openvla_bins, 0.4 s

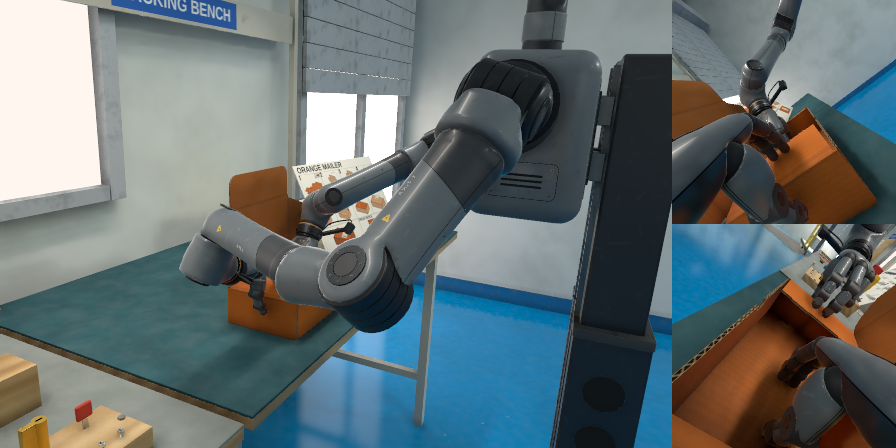R -83 167 1206, -4 97 25, -47 20 -86, 51, tips 17 13 124, 26 79 125, 6 82 124, -13 41 67. L -131 141 1046, 16 75 64, -37 65 -67, 62, tips 17 -8 124, 27 -86 125, 6 -87 125, -13 -40 67. Base. Camera 1299, 4 -97 -24

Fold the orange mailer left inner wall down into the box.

128 128 128 128 128 128 140 128 128 128 128 129 128 128 128 128 128 128 128 129 133 129 89 123 143 128 128 125 128 128 133 128 128 131 128 128 128 128 128 128 128
